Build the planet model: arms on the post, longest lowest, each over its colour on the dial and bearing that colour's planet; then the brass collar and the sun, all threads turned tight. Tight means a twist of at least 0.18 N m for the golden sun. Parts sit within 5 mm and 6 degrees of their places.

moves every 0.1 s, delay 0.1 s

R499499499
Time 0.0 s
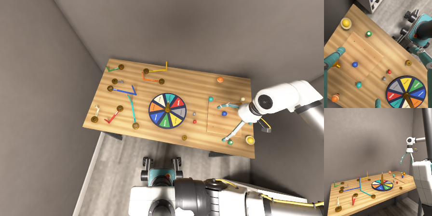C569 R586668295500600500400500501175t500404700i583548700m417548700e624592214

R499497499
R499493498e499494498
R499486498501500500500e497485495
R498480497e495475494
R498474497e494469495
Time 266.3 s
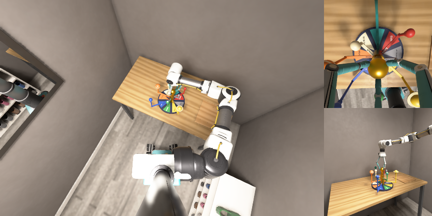C569 R522762391500600500540500408044t500472699i525514699m476514699e591672331

R499499499500568500500
R499499499500569500500
R499499498500569500500
R499499498500569500500e500508498
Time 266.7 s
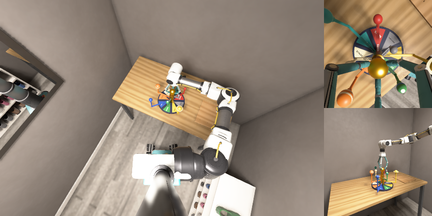C569 R522762391500600500473500404044t500472699i525514699m476514699e591675331

R499499498500569499500
R499499498500569499500
R499499498500569500500
R499499499500570500500
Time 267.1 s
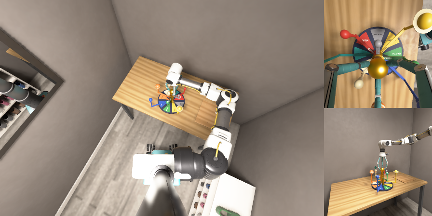C569 R522762390500600500413500451044t500472699i525514699m475514699e591677330

R499499499500570500500e499510497
R499499499500570500500
R499499499500569500500
R499499498500567500500
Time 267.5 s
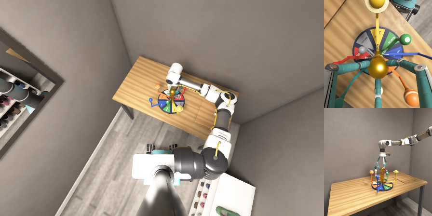C569 R522762391500600500404500528044t500472699i525514699m476515699e591681329

R499499498500558500500i473487491m525483491
R499499499500547499500e498506499
R499499499500539500500
R499499499500536500500
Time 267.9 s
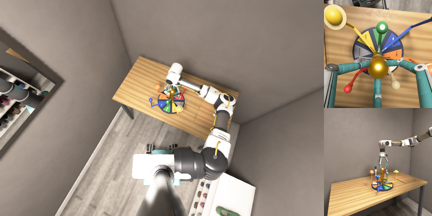C569 R523762391500600500443500582044t500472699i525514699m476515699e590685328

R499499499500535500500
R499499499500534500500i473488491m524482491
R499499499500534500500
R499499499500533500500
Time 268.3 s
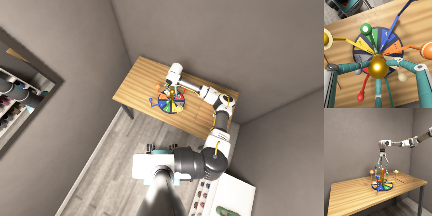C569 R523762391500600500474500597044t500472699i526513699m476515699e590686328

R499499499500527500500
R499499499500520500500
R498499499500515500500i472489491m523480491
R498499499500513500500e500499500
